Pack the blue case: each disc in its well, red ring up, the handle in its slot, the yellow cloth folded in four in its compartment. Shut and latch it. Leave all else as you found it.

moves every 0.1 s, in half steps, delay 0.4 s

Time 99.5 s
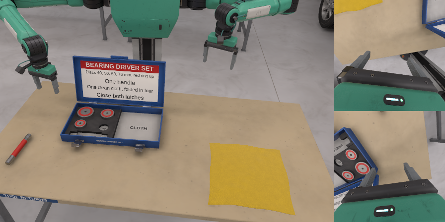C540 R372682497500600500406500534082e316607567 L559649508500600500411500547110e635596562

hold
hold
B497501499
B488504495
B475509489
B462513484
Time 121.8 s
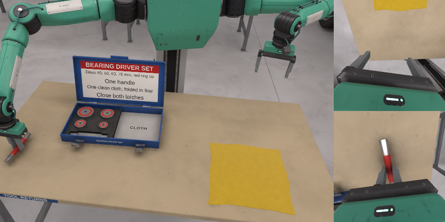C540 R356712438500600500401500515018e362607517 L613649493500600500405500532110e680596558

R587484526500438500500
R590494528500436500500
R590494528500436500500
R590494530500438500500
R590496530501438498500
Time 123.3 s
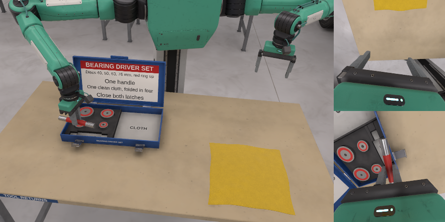C540 R417693457500600499479499402018e361604523 L613649493500600500405500532110e680596558

R500518500
R501508503
R499502502
hold
hold
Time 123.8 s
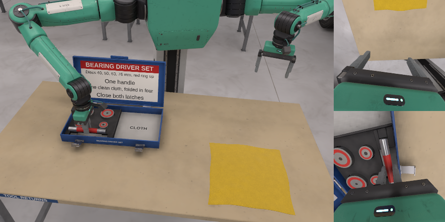C540 R423706458500600500494500400018e363608515 L613649493500600500405500532110e680596558

hold
R501500503
R500504504500498500500
R498508504
R498508504
R501508503
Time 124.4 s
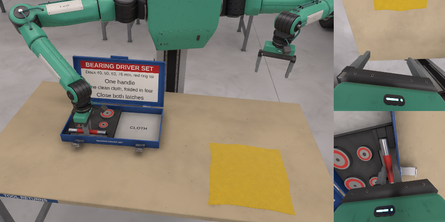C540 R423708458500600500494500400018e363608514 L613649493500600500405500532110e680596558

R501508503
R499510502
R499510502
R501506503
R501502503
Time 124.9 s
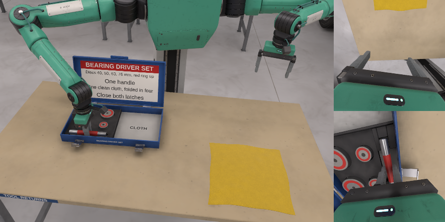C540 R423711459500600500495500400018e364609514 L613649493500600500405500532110e680596558

hold
R499498502
hold
hold
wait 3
R501498503500500500510 L503512484500488500496
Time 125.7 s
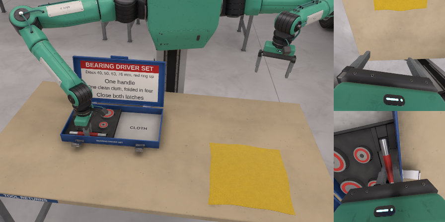C540 R423713459500600500495500400018e364610513 L613649493500600500405500532110e680596558

R501496503500500500505 L503526462502474501489
R500480504 L506542441504462502500
R502456505 L506554424503452503492
R508430501 L508560416503444503500
R519418497501500498500 L508562410503440503491e480512430
R549434486 L507562407503440503500e476510429
R584464477499502497504 L507562407504442502492
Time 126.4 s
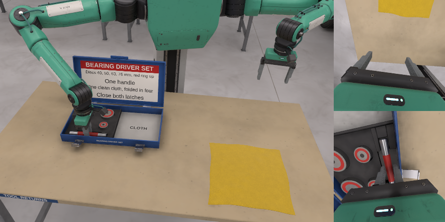C540 R423711459500600500495500400023e364609514 L613654485499600501401499515099e678597551

R601488472 L508564405504440502500
R605500469499502497505e548522403 L508562405503440503492
R604506471500502496500 L508560410501442503500
R604506471 L508560410501440503492
R604508471500502496500 L507562407503440503500
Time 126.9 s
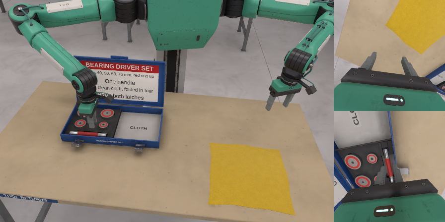C540 R434694456501600499494499400024e365609511 L615671460495600505408497461074e672601532

R607508470500502496504 L508564405503440503492e446534429
R607508470 L507564407501442503500
R604506471499500497500 L507562414502444501496
R604506471498502495500 L505568433502456501500
R604506471498502495504e585520439 L503572451499470502500
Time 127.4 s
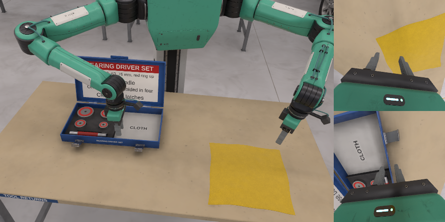C540 R463695447504600499492500400029e379616486 L617688434490599505443498418058e662610513

R606506472e588516442 L502564475500482500500
R606506472499502497500e592516448 L503548493498494499500
R604506471500502496500 L502524501
R602506470500502496504
R604506471
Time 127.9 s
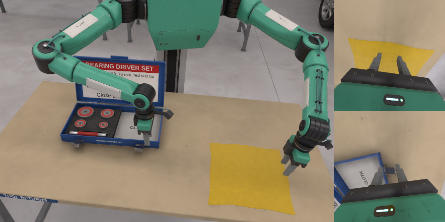C540 R489697439507600499491500400037e401622466 L618705414486599503483500401046e646622498

R606506472497502497500 L499500502500500500500
R604506471498502495500 L499500502
R604506471498502495504
R602508470
R597512472497500497500
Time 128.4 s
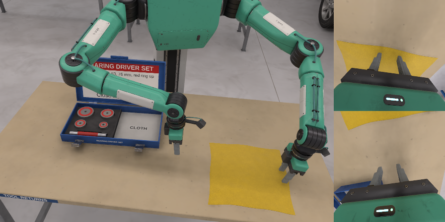C540 R521699430510600500490501401041e428627454 L619713412486599501488500401046e643625497

R582528477498500495500
R560544482
R528546490
R506538496
R496524498498502499500
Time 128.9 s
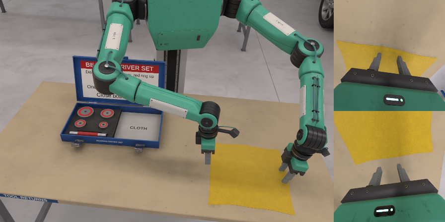C540 R550702422513599499488500401045e456631451 L619714412486599502488500401046e643625497

R497512501
hold
hold
hold
hold
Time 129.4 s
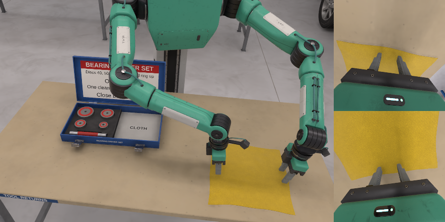C540 R558712419514599498488500401045e466636453 L619713412486599502488500401046e643625497

hold
R494504504 L499502502
R485510509500502500500 L500508500500502500500
R484514511 L498512499500504500500
R491516505500502500500 L497514501
R497514501 L499512502
R500508500 L499510502
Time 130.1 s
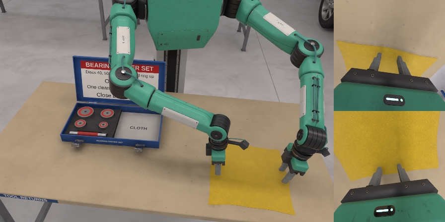C540 R558713419514599498487500401045e466636453 L619714412486599502488500401046e643626497

R500506500
R500508500 L498508504
hold
R499508502 L499506502
hold
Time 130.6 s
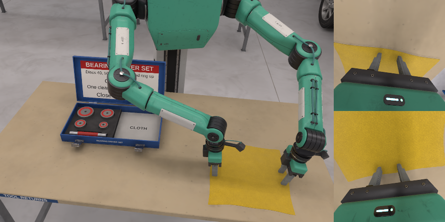C540 R556716420514599498486500401045e464638453 L619716411486599502486500401046e642627496

R499506502
R499506502500500500492 L498506504500500500490
R502506501 L498506504500500500490
R502506501500500500490 L497506503500500500490
R502506501500500500492
R502506501500500500490 L497506503500500500492
R504504502 L494506504
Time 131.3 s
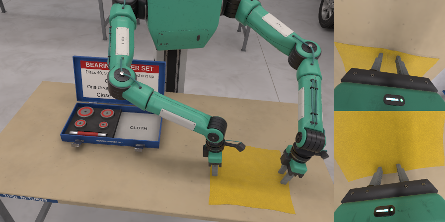C540 R556716420514599498486500401042e464638453 L619716412486599502486500401039e642627496

R504504502500500500490 L494506504500500500492
R504506502
R504506502501500498494 L497506503500500500493
R504504502501498498494 L494506504500500500493
R504506502 L494506504500500500495
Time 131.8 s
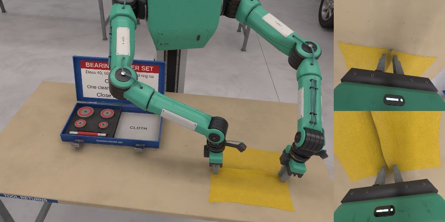C540 R557716420514599498486500401014e465638453 L618716412486599502486500401014e642627496

R503506503500500500495
hold
hold
hold
R499486502 L498486504
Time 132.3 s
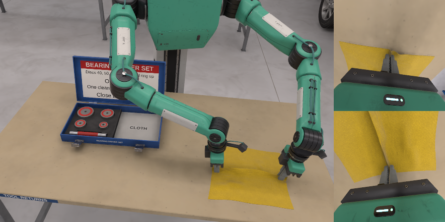C540 R558716420514599498486500401002e466638454 L617716412487599501486500401003e642627496

R499462502 L498462504
R501432503 L499432502
R500412504 L497412501
R499404502 L499404502e519450506
R499404502 L499404502e515452504
R498404504 L499404502e514452504
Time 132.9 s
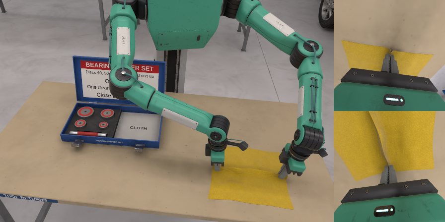C540 R558713420514599498486500401002e465636453 L617713412487599502486500401003e643625497

R499412506 L499414506e513458506
R502466525 L500464526e519484517
R505520544 L504518545e529504530
R508558558 L508556558
R508566562 L508566562
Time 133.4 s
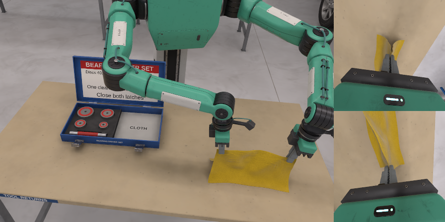C540 R558687420514599498486500401002e462624449 L617687412487599501486500401003e649612499

R508564562 L507564564
R506562561 L507562564
R507560560 L506558561
R508558558 L505556559e519518532
R506554557 L506552557e519510532
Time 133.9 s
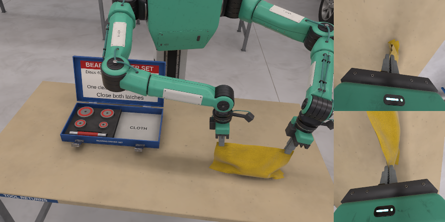C540 R560690430514599498486500401002e461627449 L618689422487599502486500401003e657613507

R507550555 L507548555
R505542548 L506542546
R504530532 L503530534
R499518517 L500516520
hold
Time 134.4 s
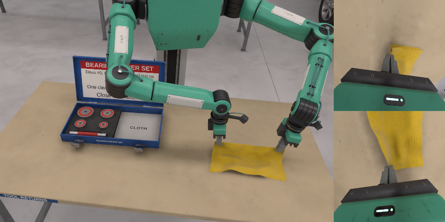C540 R562706446514599499486501401002e463636452 L620706438486599502486500401003e664618518

hold
R499500502
hold
R499500502497500501513 L499500502500500500513
hold
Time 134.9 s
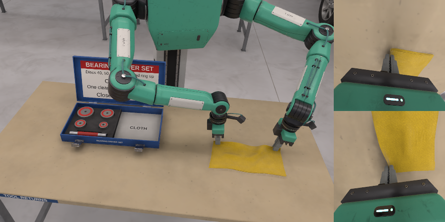C540 R563714455514599499486501401002e464641454 L622714447486599502486500401003e666620523

R500500500500500500500
hold
R497500501500500500515 L497500501500500500515
hold
R498496504 L499496502
R501480513 L502482512
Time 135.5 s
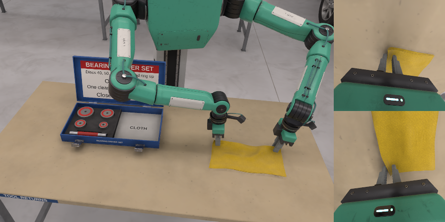C540 R564715455514599498486500401015e465641454 L622714447486599502486500401016e666620523

R498460521 L499464517500502500503
R476440516 L489452510498516499500
R449430508 L475450498496532498506
R420440503 L463466484497548497500e488484473
R408456502 L457488479497558497507e477490457
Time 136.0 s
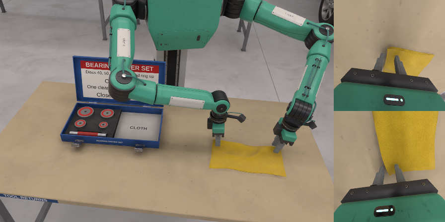C540 R564714456514599498486500401030e465640454 L622713448486599502486500401031e667620524

R423470502 L453498478495562496500
R446482503 L455500478495564496506
R472492503 L455502478495564496500
L456502477495562496506
L456502477495562496500
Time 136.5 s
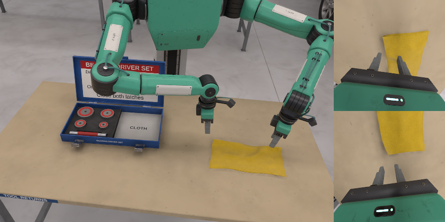C540 R551698458514599497486499401030e448632451 L616703447488599503458498409047e666615520

L453502478494564498506e467500460
L453502478494562498500e465496459
L454504476495562496506e465498461
L457518477495558496500
L462530482495550496500
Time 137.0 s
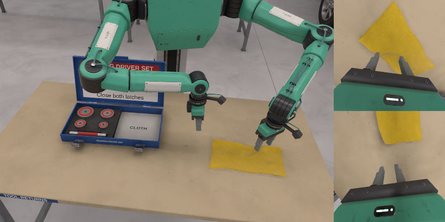C540 R541694458514599498486500401030e441630452 L603703440495600504411497455059e657617509

L478534491496530498500
L492532499
L501524503
L501512503
hold
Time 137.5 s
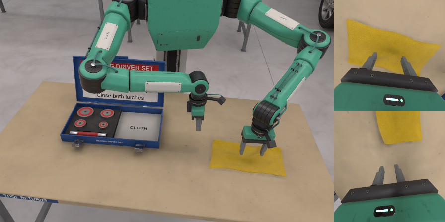C540 R541695458514599498486500401030e441630452 L591707434500600501400500509071e648618499

hold
hold
L499504506500502500500
L502510516500504500500
L502514516
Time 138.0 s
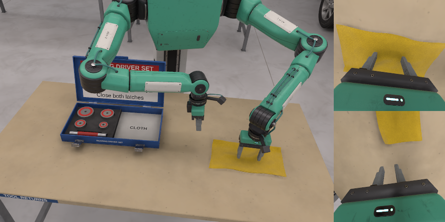C540 R541695458514599498486500401030e441630452 L590713433499600500401499514071e646621498

L501516509
L500516504
L499510502
L501508503
hold
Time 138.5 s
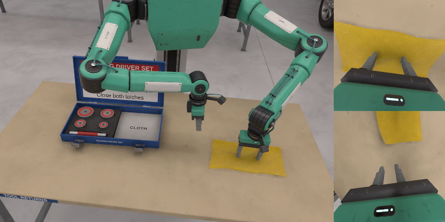C540 R541694459514599498486500401030e441630452 L590715436499600500401499515071e647622499

L499508502500502500500
hold
L501508503500500500500
hold
hold
L501506503
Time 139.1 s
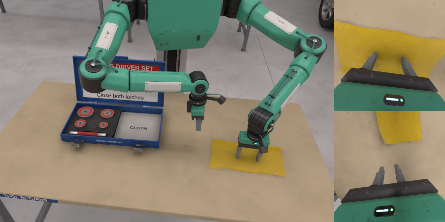C540 R541695459514599498486500401030e441630452 L590716436500600500401500516070e647623499

L501506503500500500490
L501508503500500500490
L500508504500500500490
hold
L501506507502500501490
hold
L501508507500500500490
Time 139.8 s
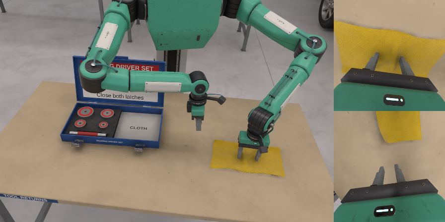C540 R541694459514599498486500401030e441630452 L590716436500600500401500516061e647623499

L501508507500500500490
L499508506500500500493
L499508506
L501508507502500501490
L501506509502500501490
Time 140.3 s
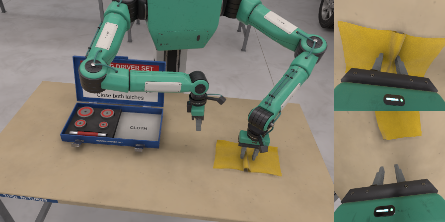C540 R541694459514599498486500401030e441630452 L590716436499600500401499516036e648623500

L499508506500500500493
L499508506
L499508506502500501493
L499508506502500501493
L501506507
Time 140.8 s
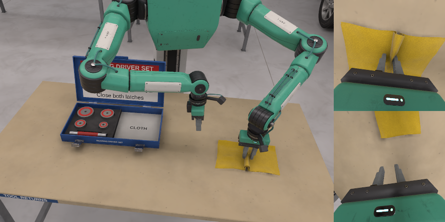C540 R541695459514599498486500401030e441630452 L591716437499600500401499516014e648623500

hold
hold
L500504504
hold
hold
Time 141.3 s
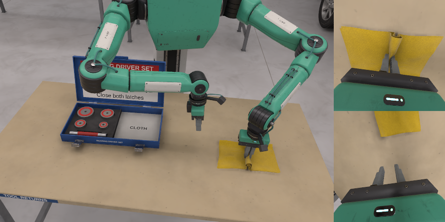C540 R541695458514599498486500401030e441630452 L591716438499600500401499516005e649623501

L501502503
hold
L501500503
L499498502
L499498502
hold
hold
L499500502500500500495
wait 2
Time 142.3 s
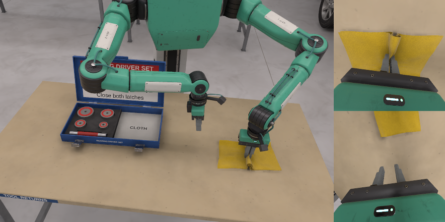C540 R541695458514599498486500401030e441630452 L591716438499600500401499516005e649623501

hold
L499498502
L499494502
L500490500
L500490500
L499494502
